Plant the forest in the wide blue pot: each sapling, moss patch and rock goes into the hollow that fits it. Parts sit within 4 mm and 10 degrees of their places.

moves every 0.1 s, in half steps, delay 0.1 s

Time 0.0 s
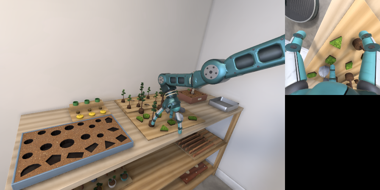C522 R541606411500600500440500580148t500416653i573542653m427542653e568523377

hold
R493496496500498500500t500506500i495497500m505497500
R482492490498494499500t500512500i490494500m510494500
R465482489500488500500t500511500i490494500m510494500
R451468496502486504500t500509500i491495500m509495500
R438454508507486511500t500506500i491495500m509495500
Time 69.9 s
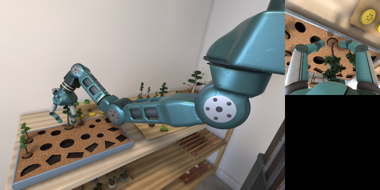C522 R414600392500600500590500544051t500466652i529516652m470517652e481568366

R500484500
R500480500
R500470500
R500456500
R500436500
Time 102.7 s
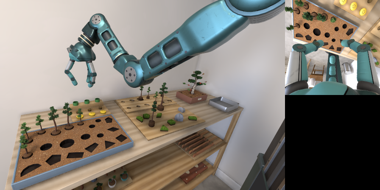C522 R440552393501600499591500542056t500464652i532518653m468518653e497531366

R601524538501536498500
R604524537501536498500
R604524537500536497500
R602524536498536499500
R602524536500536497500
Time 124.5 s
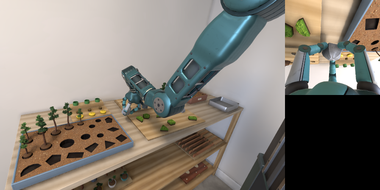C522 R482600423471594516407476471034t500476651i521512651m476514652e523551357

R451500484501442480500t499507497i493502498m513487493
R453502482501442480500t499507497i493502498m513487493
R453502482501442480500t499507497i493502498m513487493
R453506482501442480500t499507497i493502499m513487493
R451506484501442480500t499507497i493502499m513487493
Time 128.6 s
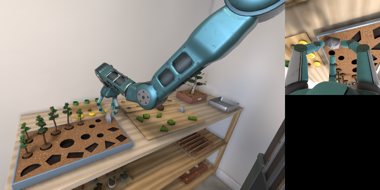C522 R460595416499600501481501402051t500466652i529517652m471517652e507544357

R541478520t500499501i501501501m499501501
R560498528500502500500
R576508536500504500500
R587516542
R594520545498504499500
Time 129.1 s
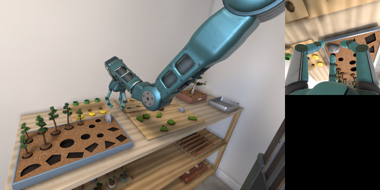C522 R472590422500600500480500402049t500467653i528516653m471517653e513546358

R600524545
R599524546500504500500
R600528545
R599526546502504501500
R600526545
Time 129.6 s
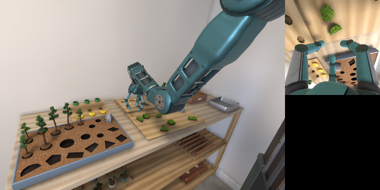C522 R496596433500600499477499403050t500467653i529516653m471517653e525550360

R599524544501504498500
R599526544501504498500
R595526541
R585526538
R571524529501502498500
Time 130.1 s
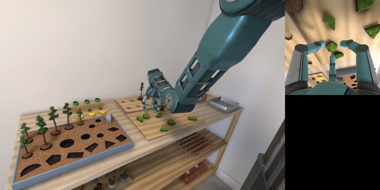C522 R522603444500600499474499403050t500467653i529516653m471517653e535550364

R552522521
R536516513
R518508507
R506502502502502501500
hold
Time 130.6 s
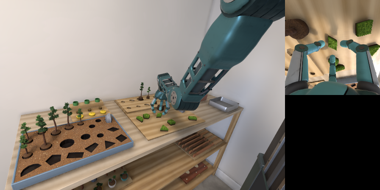C522 R535608449500600500474500404050t500467653i529517653m471517653e540549367

hold
R500512500
R500524500500498500500t500504500i497498500m503498500
R500530500t500503499i497498499m503498499
R500526500t500506498i493496498m507496498
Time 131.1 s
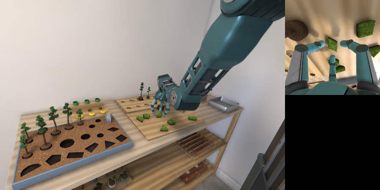C522 R535610449499600500473500404049t500467653i528516653m472516653e540549367

R500516500t500501500i499500500m501500500
R500506500t500503499i496498499m504498499
Rt500500501i500500501m500500501
Rt500502500i498499500m502499500
Rt500505499i494496498m506496498
Rt500503500i497498500m503498500
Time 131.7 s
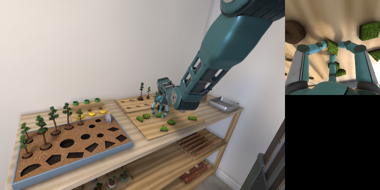C522 R535614449499600500474500404038t500472652i523514652m476514652e540549367

Rt500504501i497498501m503498501
Rt500501500i499500500m501500500
Rt500503498i494497497m505497497
Rt500506497i490494495m509495495
Rt500507497m509495496
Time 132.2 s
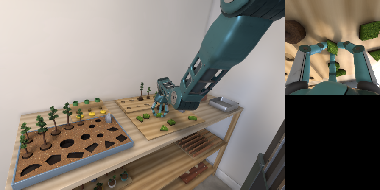C522 R535614449499600500474500404032t500475652i521512652m479512652e540549367

hold
hold
R500484500m507496497
R497468500
R488456493500502500500
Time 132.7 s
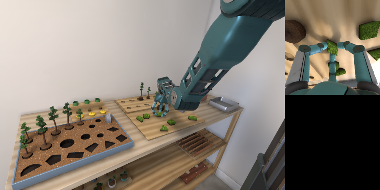C522 R535612449499600500474500404030t500476651i521512652m480511651e540549367

R477456481498506499500
R458466466498510499500
R441478452498514499500
R424486438498518499500
R413486430500522500500
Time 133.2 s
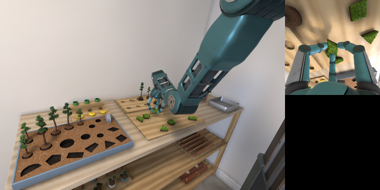C522 R525603442500600500466500406030t500476651i521512652m480511651e537551363

R408490426500522500500
R408494426497522500500
R408496426497522500500
R409496424499522502500
R408496423500522500500
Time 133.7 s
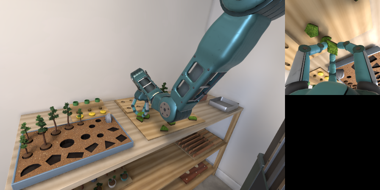C522 R501601423500600500448500415030t500476651i521512652m480511651e528553354

R408496423500522500500
R409496424497522500500
R413500427497522500500
R420508433499518502500
R431516442500516500500
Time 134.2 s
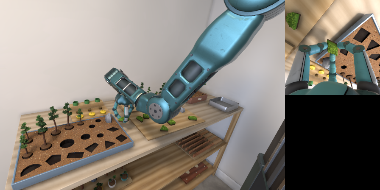C522 R478601404501600500432500426030t500476651i521512652m480511651e518552349

R450518457499512502500
R466514472499508502500
R486510486i490494495m507497497
Rm507497497
R500500500m507497497
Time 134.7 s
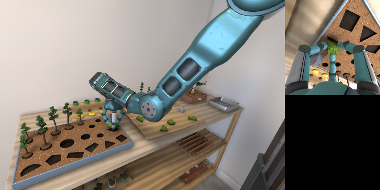C522 R468604396500600500427500432030t500476651i520512651m480511651e511549348

Ri491494496m508497498
R500500500i491494496m508497498
R500510500500502500500i491494496m508497497
R500518500500504500500i491494496m508497497
R500522500500504500500i491494496m508497497
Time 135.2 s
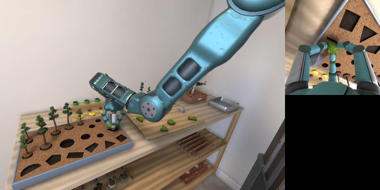C522 R468606396500600500427500432030t500476651i520512651m480511652e511549348

R500520500i491494496m508497497
R500514500i491494496m508497497
Ri491494496m508497497
Ri491494496m508497497
Ri491494496m508497497
Rt500504499i493495497m506498498
Rt500501499i498498499m502499499
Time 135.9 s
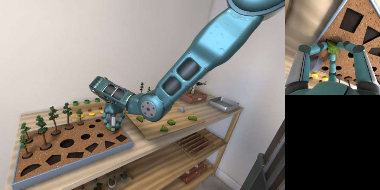C522 R468609396500600500426500433030t500476651i520512651m480511652e511549348

R500502500t500499500i501500500m499500500
Rt500499500i501501500m499501500
Rt500498500i501501500m498501500
Rt500498500i502501500m498501500
Rt500496500i503502500m496502500
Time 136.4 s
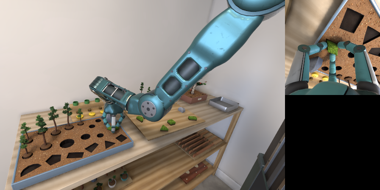C522 R468609396500600500426500433034t500474652i522513652m479512652e511549348

Rt500496500i504502500m496502500
R500498500t500496500i504502500
R500486500m497502500
R502472501t500500501
R503454503i500500501m499501501
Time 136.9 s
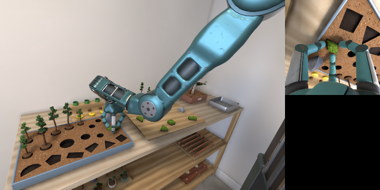C522 R468607396500600500426500433043t500469652i526515651m475515652e511549348

R508446506i500500501
R523452513502498501500
R539468521500496500500t500499500
R562488532500494500500
R580498541500492500500
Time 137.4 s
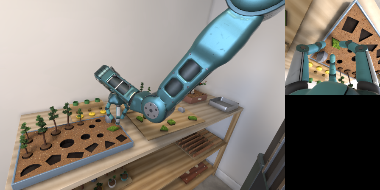C522 R474597399499600500427500432044t500470652i526515652m474515652e513550348

R596504547500492500500
R599502549500492500500
R602504549500492500500
R602506549500492497500
R603508547500492497500
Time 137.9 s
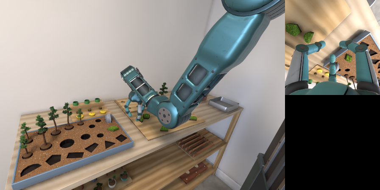C522 R499598411499600499432499427044t500469652i526515652m474515653e526555348

R602508549501492498500
R603508547501492498500
R603508547501492498500
R602510546500492500500
R602508546500492500500
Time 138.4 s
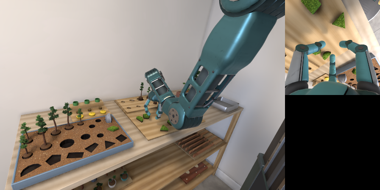C522 R525600423500600499438499422044t500469652i526515652m474515653e536556349

R603508547501494498500
R603508547501494498500
R602508546503492500500
R603506547503492500500
R603508544501492498500
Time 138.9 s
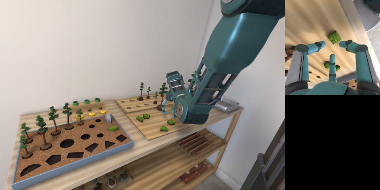C522 R552602434500600499443499418044t500469652i526515652m474515653e544555354

R603508544501492498500
R601512543501492498500
R601514543503492500500
R589516539503494500500
R576516530503494500500
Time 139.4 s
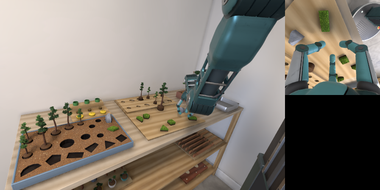C522 R578605445500600500449500414044t500469652i526515652m474515653e554550365

R555514521
R538512513500498500500
R518506507
R506502502
hold
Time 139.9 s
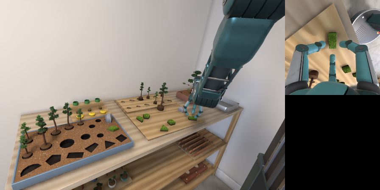C522 R589608449499600500451500413044t500469652i526515652m474515653e561545371

hold
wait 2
R500512500500498500500
R500522500500496500500t500503500i498499500m503499500
R501530498t500505500i496498500m504497500
R500526500t500505500i496498500
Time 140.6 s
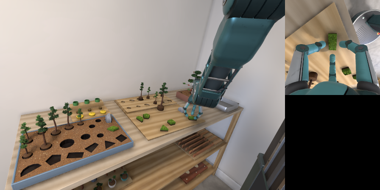C522 R589611449500600500452500412042t500470652i526515652m475515653e561545371

R500518500t500503499i496498499m504498499
Rt500506498i492495497m508495497
Rt500501499i498499499m502499499
Rt500504499i496498498m504497498
Rt500498501i502501501m498501501
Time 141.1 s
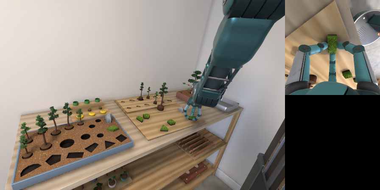C522 R589614449499600500452500412028t500476651i519511651m481511651e561545372

Rt500501500i498499500m502499500
Rt500504499i495497499m505497499
Rt500503499i496498499m504498499
Rt500503499i496498499m504498499
Rt500504499i495497498m504498498
hold
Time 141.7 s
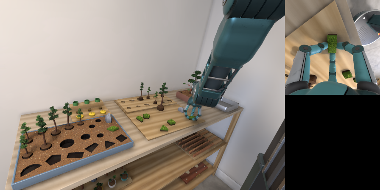C522 R589614449500600500452500412025t500477651i518510651m483510651e561545372

Rt500505499i494497498m505497498
R500496500
R500484500t500505498
R496472499i494496497m505497498
R483462492i493496497
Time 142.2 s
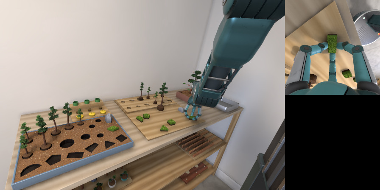C522 R589613449500600500452500412024t500478652i518510651m484509651e561545371

R468462482498500499500t500505498m506497498
R445470466
R427480454498498499500t500506497i492495496m507496497
R412488444498498499500t500507497
R405492439i492495496
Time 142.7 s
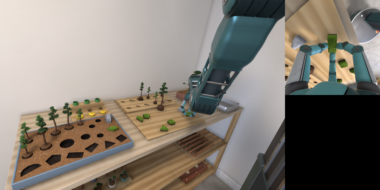C522 R579605443500600500453500412024t500478651i518510651m484509651e556550364

R402492436i492495496
R402494436497498500500
R402494439
R404496438497498500500
R404496438497498500500
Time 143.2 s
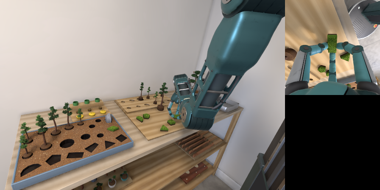C522 R554603428501600499454500411023t500478651i517510651m484509651e546557348

R403498435
R403498435497498500500
R403498435
R402498436500498500500
R403498435500496500500
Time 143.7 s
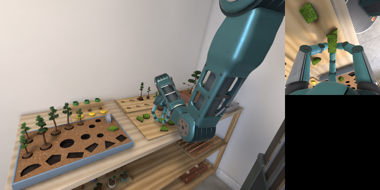C522 R529602412502600498455499411023t500478651i517510651m484509651e542560337

R403498435
R405498436
R403498435497498503500
R403498435
R405498436499498502500
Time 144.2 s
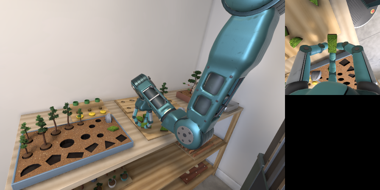C522 R504601395502600499457500410023t500478651i517510651m484509651e539560333

R403496435499498502500t500506498i492494496
R403496435499496502500
R405498433i492494496
R406498435500498500500i492494496
R405498433500498500500i492494496
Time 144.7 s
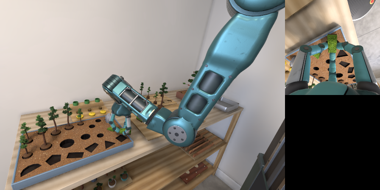C522 R479601379502600499459500409023t500478652i517510651m484509651e528558334

R405500433i492494496
R406502432499498502500i492494496
R406504432500498503500i492494496
R409506434500496503500i492494496
R418510442i493494496
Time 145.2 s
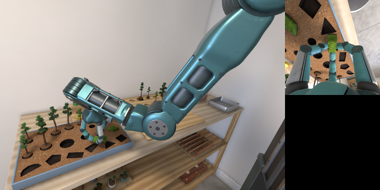C522 R455601362501600500461500408023t500478652i517510651m484509651e511553332

R431512449500498503500i493494496
R449514461i493494496
R465510474i493494496
R482506488i493493496
Ri493493496
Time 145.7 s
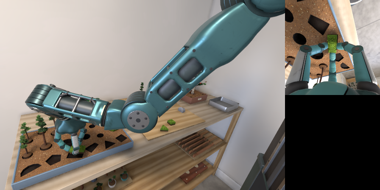C522 R439604350501600500462501408023t500478652i517510651m484509651e498545328

Ri493493496
Ri493493496
Ri493493496
R498508499i493493496
R498518499i493493496
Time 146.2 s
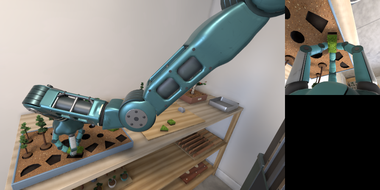C522 R438604350500600500462500407023t500478652i517510651m484509651e497545328

R498522499500498500500i493493496
R498520499i493493496
R498512499i493493496
Ri493493496
Ri493493496
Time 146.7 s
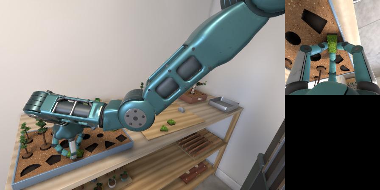C522 R438609349500600500463500407023t500478652i517510651m484509651e496544328

Rt500507497i493493496
R502500501t500505498i495495497m505497498
R502502501t500502499i498498499m502499499
Rt500499500i501500500m499500500
R500502500t500499500m499501500
Rt500498500i501501500m498501500
Rt500497500i502501500m498501500
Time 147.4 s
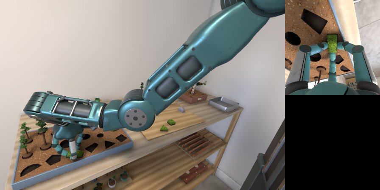C522 R438609350500600500463500407026t500477652i519511651m483510651e497544328

Rt500496500i503502500m497502500
Rt500496500
R500498500t500498500
R500484500
R502468501t500498500i503502500m495503500
